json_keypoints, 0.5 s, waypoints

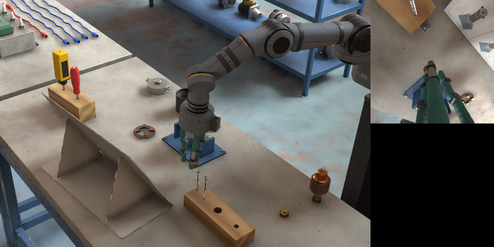R 704 -212 866, 4 -6 -100, 100 -2 4, 30. Base. Camera 1571 839 1953, -51 -64 -57, -79 61 2
{"arm": {"points": [700.0, -204.6, 985.6, 679.3, -211.6, 864.9, 729.7, -212.6, 866.8]}, "base": [0.0, 0.0, 0.000]}

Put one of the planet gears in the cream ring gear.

{"arm": {"points": [648.2, -256.1, 1058.4, 630.1, -262.3, 938.0, 672.7, -264.9, 939.3]}}
